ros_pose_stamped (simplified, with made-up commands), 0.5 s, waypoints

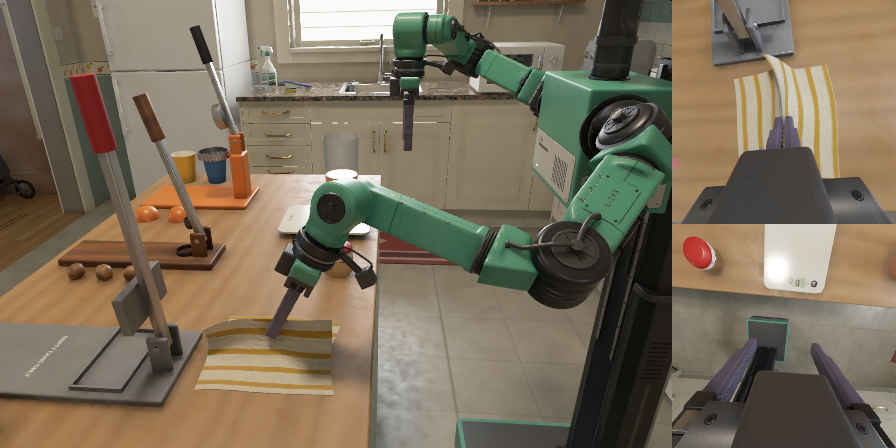R 400 -131 220, 0 0 -100, 0 -100 0, 80. L 611 341 45, 47 2 -88, -2 -100 -4, 3. Camera 445 932 485, 10 -91 -41, -99 -10 -2
right_pose: {position: {x: 0.4003, y: -0.1308, z: 0.2197}, orientation: {x: 1.000, y: 0.000, z: -0.001, w: 0.001}}
right_gripper: {position: 0.0800}
left_pose: {position: {x: 0.6109, y: 0.3406, z: 0.0455}, orientation: {x: -0.971, y: 0.016, z: -0.239, w: 0.015}}
left_gripper: {position: 0.0026}

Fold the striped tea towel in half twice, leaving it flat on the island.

right_pose: {position: {x: 0.3998, y: -0.1314, z: 0.2198}, orientation: {x: 1.000, y: 0.000, z: 0.000, w: 0.000}}
left_pose: {position: {x: 0.6111, y: 0.3215, z: 0.1276}, orientation: {x: -0.969, y: 0.026, z: -0.239, w: 0.057}}
left_gripper: {position: 0.0053}
